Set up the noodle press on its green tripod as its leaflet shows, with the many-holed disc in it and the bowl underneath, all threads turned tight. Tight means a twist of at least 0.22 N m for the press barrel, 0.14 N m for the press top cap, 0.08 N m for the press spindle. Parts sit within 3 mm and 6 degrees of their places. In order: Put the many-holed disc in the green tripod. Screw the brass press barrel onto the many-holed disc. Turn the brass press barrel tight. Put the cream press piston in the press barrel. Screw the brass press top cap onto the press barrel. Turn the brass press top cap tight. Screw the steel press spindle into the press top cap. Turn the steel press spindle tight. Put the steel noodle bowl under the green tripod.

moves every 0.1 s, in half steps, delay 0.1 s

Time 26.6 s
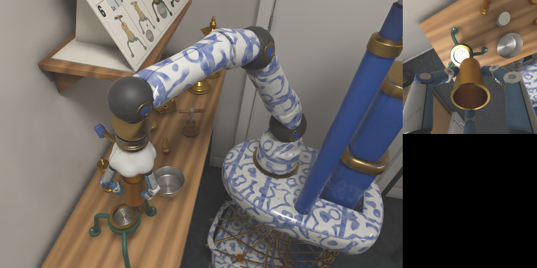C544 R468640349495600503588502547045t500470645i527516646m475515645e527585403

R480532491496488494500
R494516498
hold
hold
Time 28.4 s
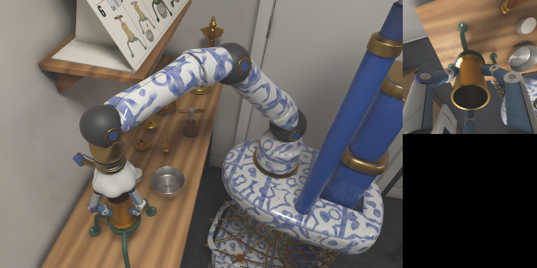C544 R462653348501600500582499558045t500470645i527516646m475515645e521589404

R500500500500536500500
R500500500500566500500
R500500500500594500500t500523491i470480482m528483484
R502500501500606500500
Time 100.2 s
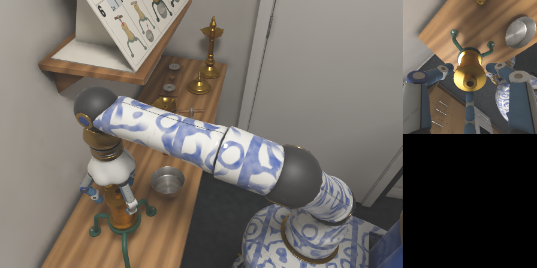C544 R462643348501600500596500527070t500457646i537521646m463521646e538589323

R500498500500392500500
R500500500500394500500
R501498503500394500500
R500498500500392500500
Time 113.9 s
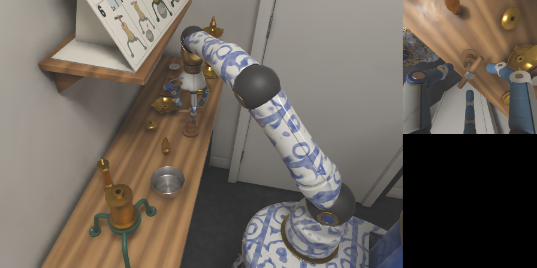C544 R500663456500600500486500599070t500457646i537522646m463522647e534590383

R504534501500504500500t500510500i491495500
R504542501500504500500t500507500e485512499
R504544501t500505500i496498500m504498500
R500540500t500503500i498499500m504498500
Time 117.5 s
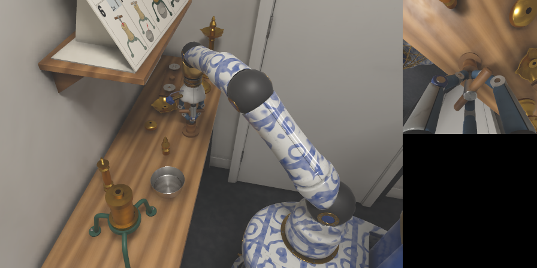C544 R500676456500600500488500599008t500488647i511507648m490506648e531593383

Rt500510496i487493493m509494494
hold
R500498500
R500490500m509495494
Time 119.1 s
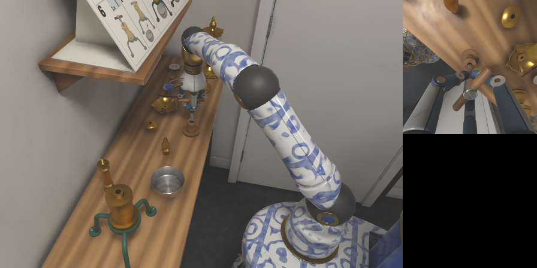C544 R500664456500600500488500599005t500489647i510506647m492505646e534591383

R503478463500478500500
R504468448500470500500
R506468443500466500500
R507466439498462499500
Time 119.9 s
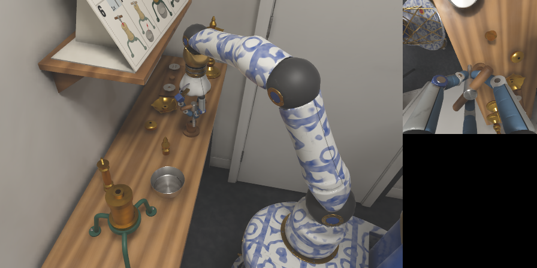C544 R503651432500600501442499582005t500489647i510506647m492505646e550575366

R508468437499464497500
R506468436498462499500
R506468436498462499500
R507468434499464497500
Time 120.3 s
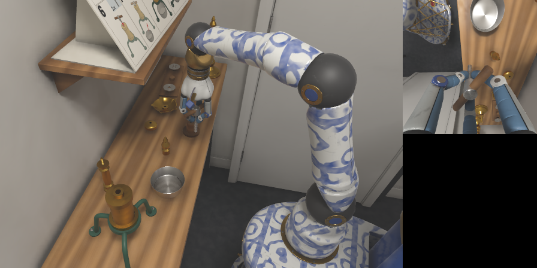C544 R504645420500600500424499565005t500489647i510506647m492505646e558571362

R505468434499464497500
R502468435498464499500
R500468434498464499500i486488490m512493492
R498470435500464500500
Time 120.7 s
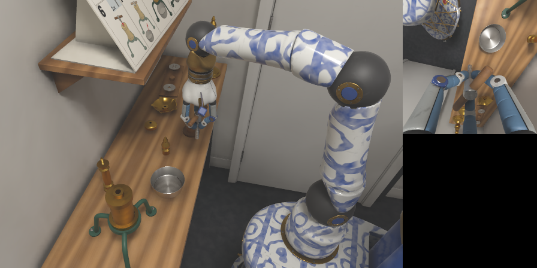C544 R505638405500600500409500541005t500489647i510506647m492505646e570568359

R493470436498462499500
R491470437498462499500
R486470440498464499500
R481470440498464499500
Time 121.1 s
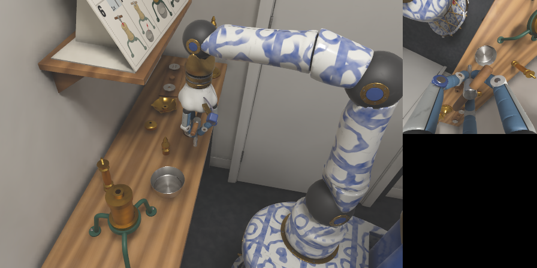C544 R503632391500600500401500514005t500489647i510506647m492505646e577567358

R476470442500464500500
R473470446500464500500
R470468447498464499500
R465468449498464499500
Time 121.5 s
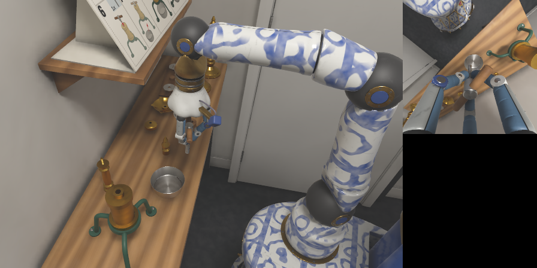C544 R497624377500600500402500482005t500489647i510506647m492505646e575567356

R461470450500462500500
R458470451500462500500
R457472455498464499500
R454474456498464499500
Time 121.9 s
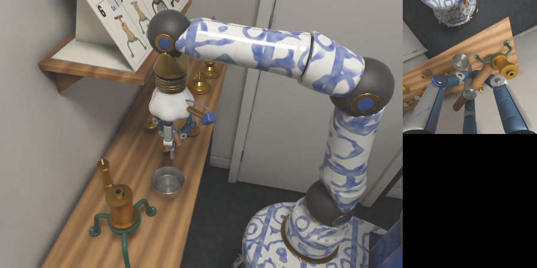C544 R489618368501600500409501458005t500489647i510506647m492505646e569568354

R452474457500462500500e446516478
R449474458500464500500e442520477
R448476460500464500500t501512493m512494493
R448482462498464499500
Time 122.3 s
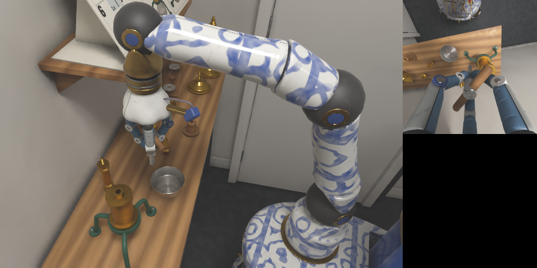C544 R477612357501600501427501432005t500489647i510506647m492505646e554573349

R449488465498464499500
R448496468500464500500
R448506473500464500500
R451522478499464497500
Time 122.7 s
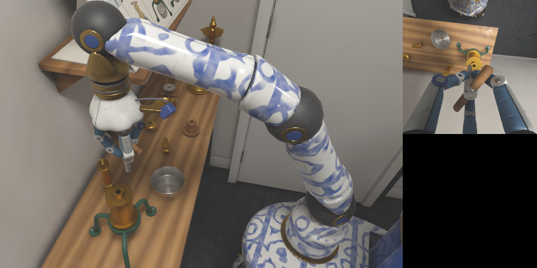C544 R467610351501600501446501416005t500489646i510506647m492505646e542579348

R457536484499468497500
R471540492498478499500
R486534497500488500500t501512494m511493494
R496518501500496500500
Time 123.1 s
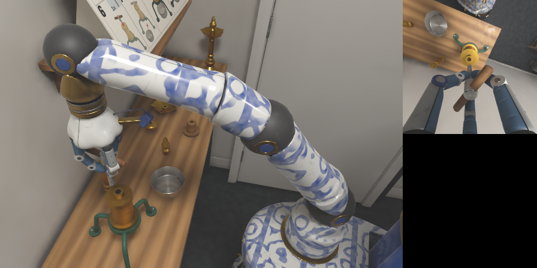C544 R459619348503600500465501406005t500489646i510506647m492505646e532586347

R498504499
hold
hold
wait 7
R509508503498500499500
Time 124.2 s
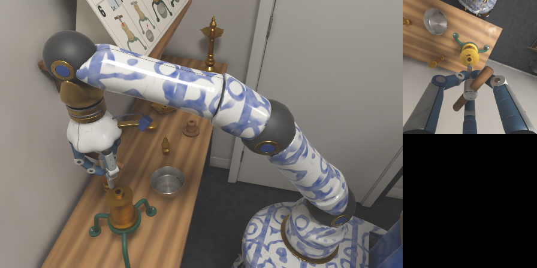C544 R458620348503600500465501406006t500489647i510506647m491505647e532586347

R517516506496500499500
R515518505
R508518503
R504516501
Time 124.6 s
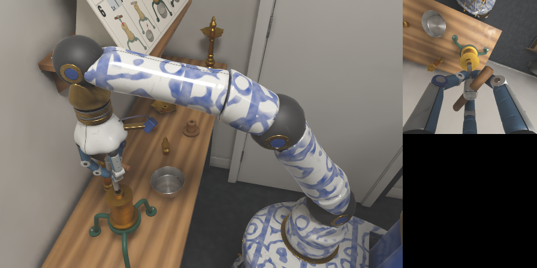C544 R461623348504600498465500406006t500489647i510506647m491505647e537582347

R502512501
R500506500
hold
hold
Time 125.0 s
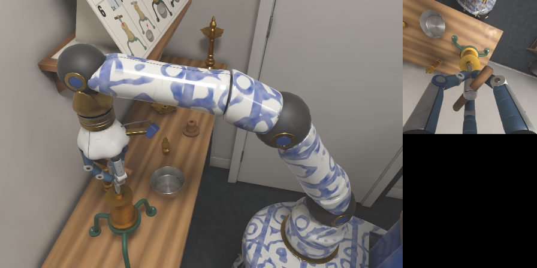C544 R461626349504600498465500406006t500489647i510506647m491505647e538581347

R500510500
R500524500
R500528500
R500526500
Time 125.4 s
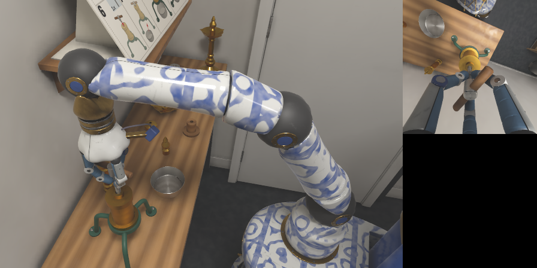C544 R461629349504600498465500406006t500489647i510506647m491505647e539581347

R500520500
R500514500
R500508500
hold
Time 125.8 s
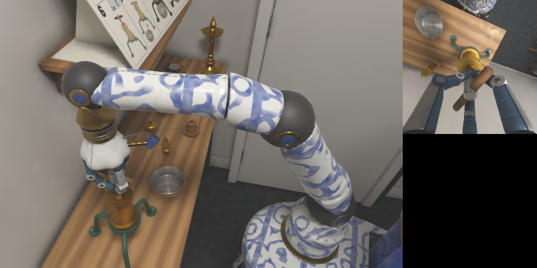C544 R461633349504600498465500406006t500489647i510506647m491505647e539581347

Rt501512494i485489490m511494494
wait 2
R500500500498514499500
R502500501498532499500
R502502501500550500500
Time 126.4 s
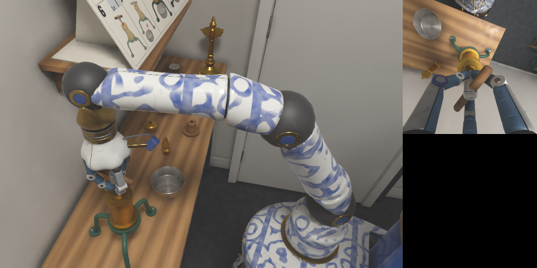C544 R461633349504600497458499409005t500489647i510506647m491505647e539581347

R500502500500562500500
R500502500500566500500e505498487
R500502500500564500500t501512494
R501502498500554500500t501512494m510493494
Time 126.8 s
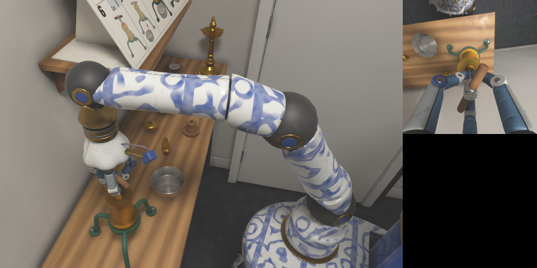C544 R461633349502600496418500442005t500489647i510505647m492505647e540580345

R501502498499540502500t501512494
R501502498500522500500t501512494
Rt501512494
R501500498500500500500t501512494
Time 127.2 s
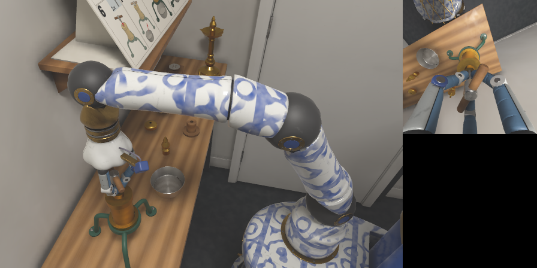C544 R461634349502600496409500459005t500489647i510505647m492505647e541580344

Rt501512493
R501502498t501509495i488492493m507495495
Rt500503499i496497498m503498499
Rt500499500i501500500m499500500
Rt500499500i501501500m499501500
Rt500498500i502501500m499501500
Rt500498500i502501500m498501500
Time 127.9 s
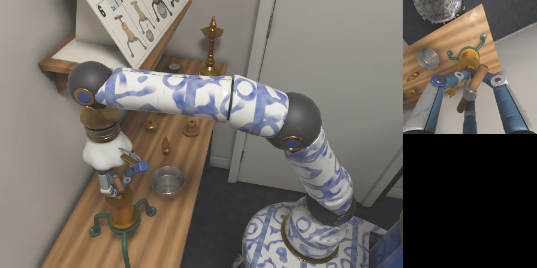C544 R461634348501600496409500459009t500487647i511506647m490506647e541580344

Rt500495500i505503500m495503500
Rt500490499i509505499m489506499
Rt500485499i513508499m486508499
Rt500483500i515509500m484509500
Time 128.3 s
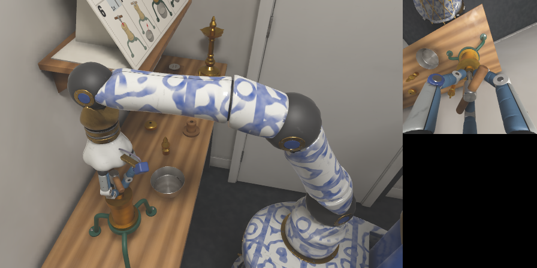C544 R461634348501600496409500459023t500480646i517509647m483510647e541580344

Rt500482500i516510500m484509500
Rt500482500i516510500m484509500
Rt500482500i516510500m484509500
Rt500482500i517510500m483509500
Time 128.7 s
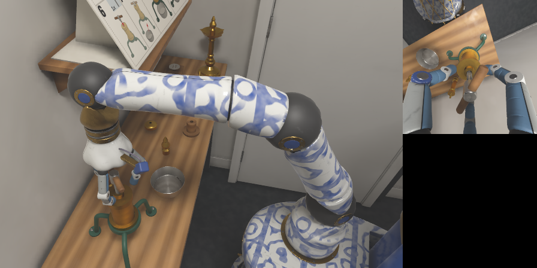C544 R461634348501600496409500459066t500458646i535520647m465520647e541580344

Rt500487500i513507500m487507500
hold
hold
hold
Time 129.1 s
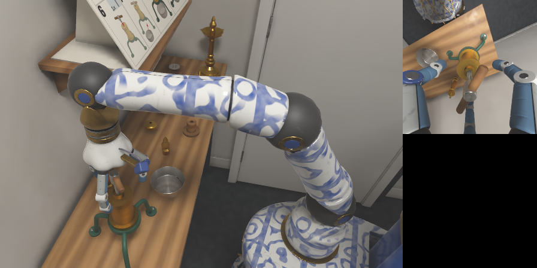C544 R461634348501600496409500459099t500442646i550528647m450528647e541580344

R500498500i501501500
R503494499
R505490498
R506488496502500501500
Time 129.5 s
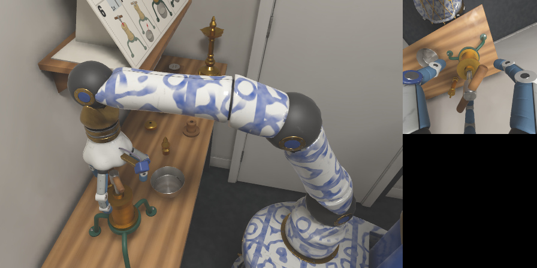C544 R461633348501600496409500459100t500442646i550529647m450529647e541580344

R506488496
R506488496
R506488496
R506488496502500501500
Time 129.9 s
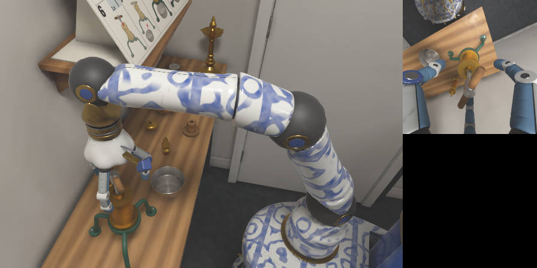C544 R463630347501600497409500459100t500442646i550529647m450529647e542579344

R506488496
R506488496
R506488496
R506488494503500499500
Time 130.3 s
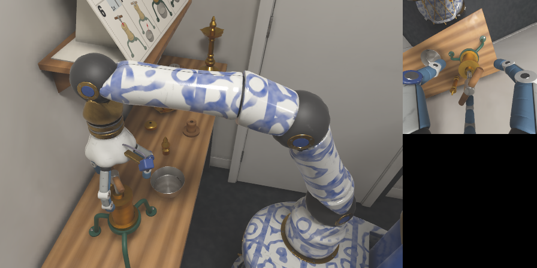C544 R464628346501600498409500459100t500442646i550529647m450529647e544578344

R506490494
R506496496
R507498498
R512500507
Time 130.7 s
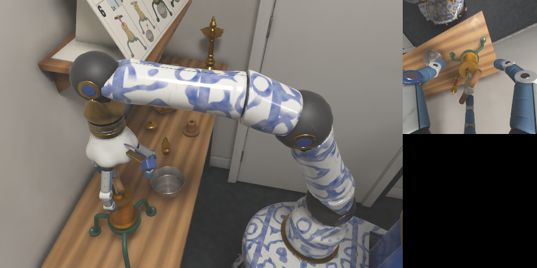C544 R465626345501600499409501459100t500442646i550529647m450529647e544578343

R520500516
R532500518
R544500514502500501500
R553500496
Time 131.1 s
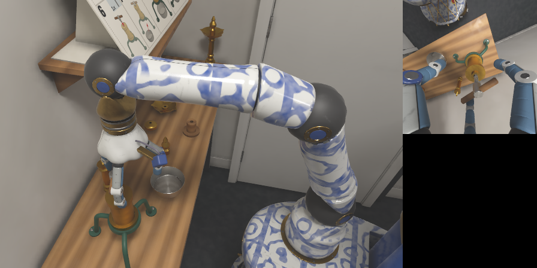C544 R471627348501600499409500459100t500442646i550529647m450529647e549575345

R555500477
R542502455
R522502440
R491502435
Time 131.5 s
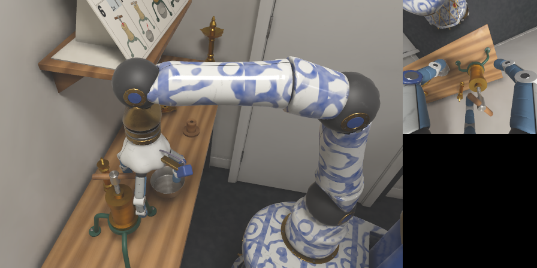C544 R481627340500600500409500459101t500442646i550529647m448529647e561570346

R467502445m502500500
R444504467
R435504491
R441504523e441532487
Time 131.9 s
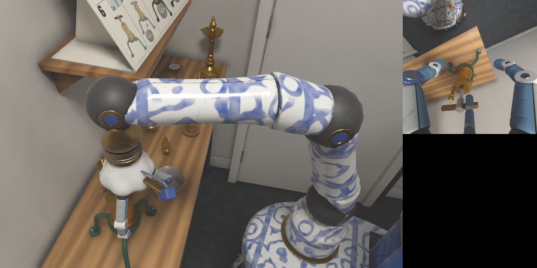C544 R472628332501600500409501459099t500442646i550529647m450528647e554573341

R455504548m500501500
R481502563
R509502565m499501500
R539500552
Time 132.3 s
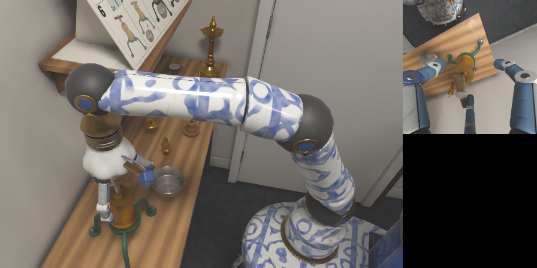C544 R466628344501600499409501458099t500442647i550529647m451529647e546577343

R556502533m498500500
R564500504
R561500477
R543502452
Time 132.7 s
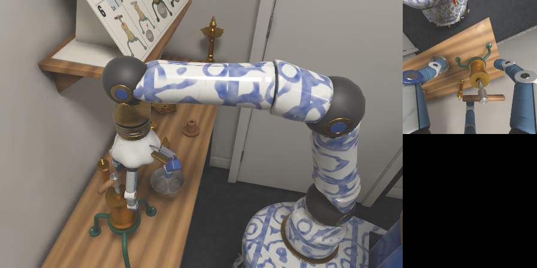C544 R479629346500600499409500458101t500442647i550529647m449530647e560571346

R518502438
R486502438m501499500
R462502446m502499500
R443504469
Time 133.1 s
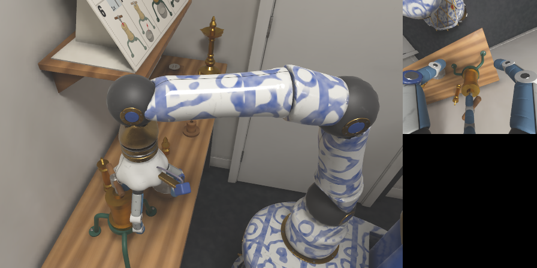C544 R479629334501600500409501459101t500442646i550529647m448528647e560571344

R435504498
R441504528
R456504550m500502500
R488502564
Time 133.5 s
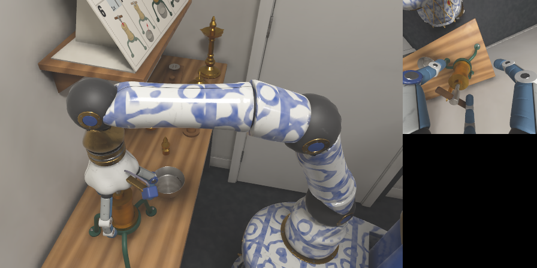C544 R465630337501600500409501459099t500442646i550529647m451528647e545578341

R515502565m499501500
R541500551
R557500529m498500500
R564500500
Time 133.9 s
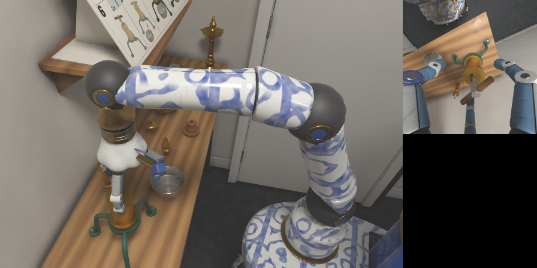C544 R472631348501600499409500458100t500442647i550529647m450530647e553573346

R559502472m499499500
R537502450
R515502435m501498500
R483502436
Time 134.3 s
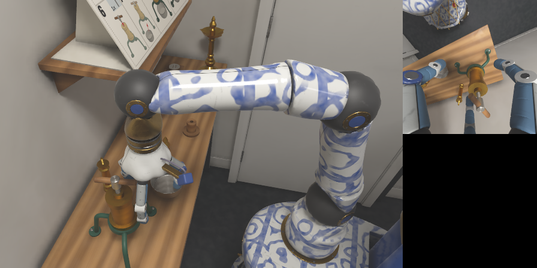C544 R481631341500600500409500459101t500442646i550529647m448529647e561570347

R459502449e455520467
R441504475498500499500m502501500e441528468
R435504502
R445504533
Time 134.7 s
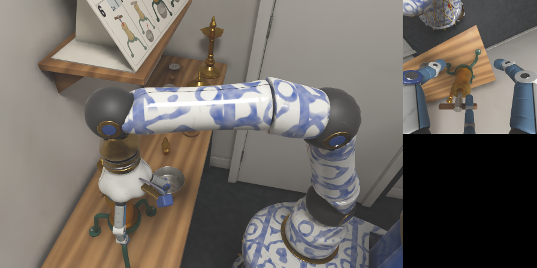C544 R471632332501600500409501459100t500442646i550529647m450528647e553574341

R461504554
R490502562m500501500
R517502564m499501500
R544500548
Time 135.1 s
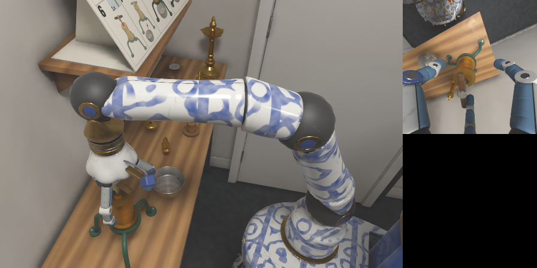C544 R465633343501600499409501459099t500442647i550529647m451529647e545578342

R561500526
R563500495m499499500
R556500467
R534502446m500498500
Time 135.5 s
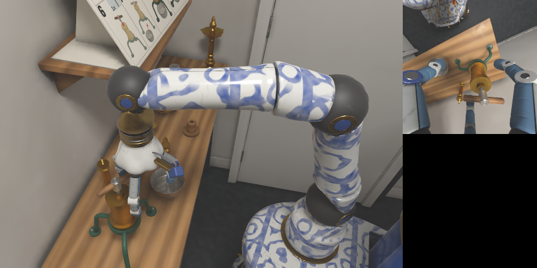C544 R479633345500600499409500459101t500442647i550529647m449530647e560571347

R510502436
R479504439
R454504451m502500500
R439502480
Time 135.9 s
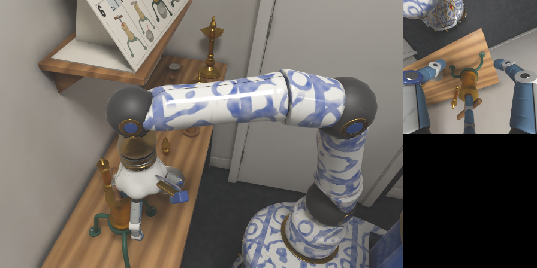C544 R478634334501600500409501459100t500442646i550529647m449528647e559571344

R437502505
R448504526m501502500
R466504535
R483500524m500501500
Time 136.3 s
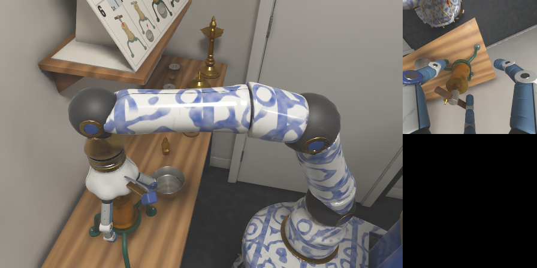C544 R465634336501600499409501459099t500442647i550529647m451529647e545578341

R495500509m499500500
hold
Rm498500500
hold
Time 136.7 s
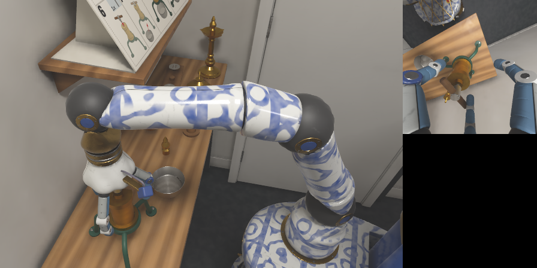C544 R464634337501600499409501459100t500442647i550529647m451529647e545578342

hold
R500500511
R501500528
R510500544m498500500
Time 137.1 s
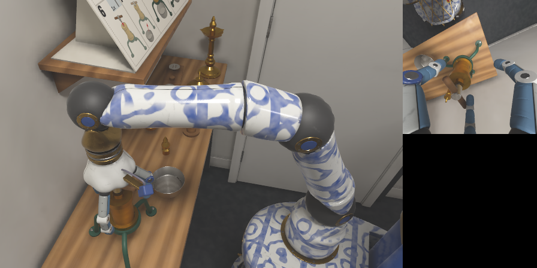C544 R464634340501600499409500459100t500442647i550529647m450529647e545578343

R525502549
R541500540m498499500
R555500524
R559500500
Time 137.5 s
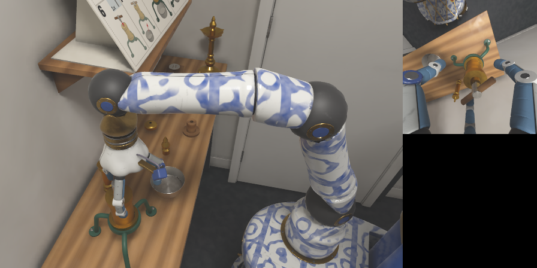C544 R471635348501600499409500459101t500442647i550529647m449530647e550575346

R554500475
R539502457m501499500
R520502444
R496502441m502499500
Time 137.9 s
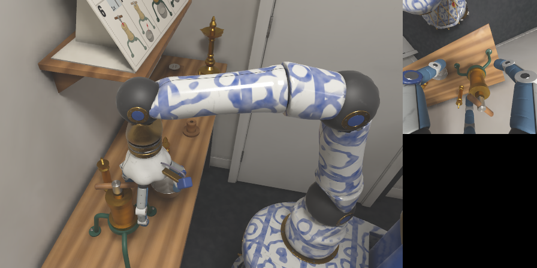C544 R481635342500600499409500459101t500442646i550529647m447529647e561570347

R473502446m503500500e470512470
R456502463
R443502482m502501500
R442504507
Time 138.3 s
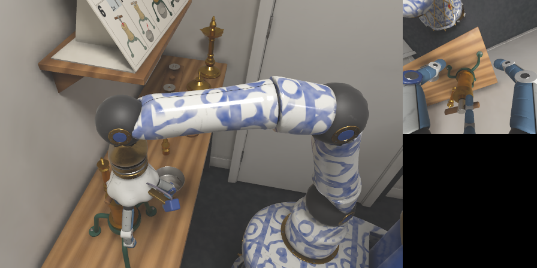C544 R473636332501600500409501459099t500442646i550529647m450528647e552574341

R447504528
R465502538m500501500
R479502539m500501500
R493500531m499501500
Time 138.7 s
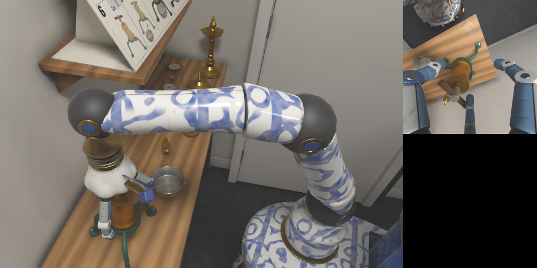C544 R465636337501600499409501459099t500442647i550529647m452529647e545578341

R499500525m497501500
R501500520m494500500
R503500516
R502500511m492499500
